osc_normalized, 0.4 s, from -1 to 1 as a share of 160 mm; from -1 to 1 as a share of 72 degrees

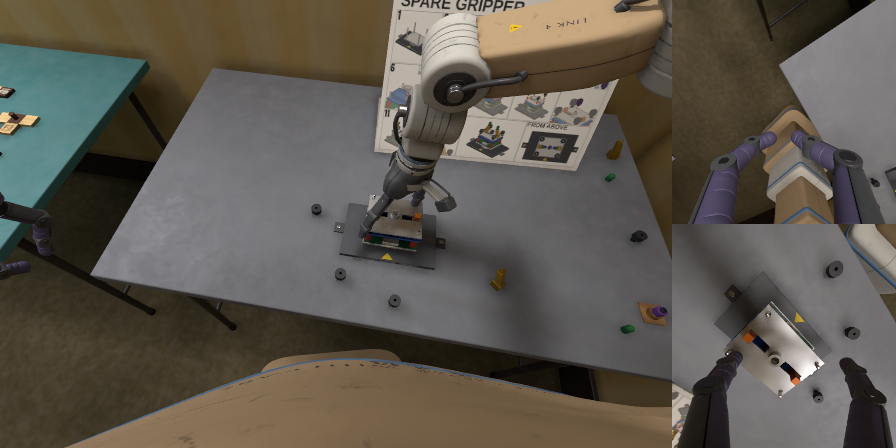R 394 -140 110, 1 5 -100, -50 86 4, 115, tips 0 -58 151, 0 74 147. L 301 402 216, 0 0 -100, 72 -69 0, 16, tips 0 17 146, 0 -16 146. Base. Head -5 60. Camera 84 -1 624, 50 -5 -87, -8 -100 0

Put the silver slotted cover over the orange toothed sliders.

[-0.039, -0.005, 0.092, -0.009, 0.000, 0.195, -0.68, 0.000, 0.153, 0.030, 0.000, -0.085, 0.002, 0.008, -0.008, 0.001, 0.000, 0.000, 0.000, 0.74, 0.000, 0.000, 0.000, 0.000, 0.000, 0.000, 0.000, 0.000, 0.000, 0.000, 0.000]
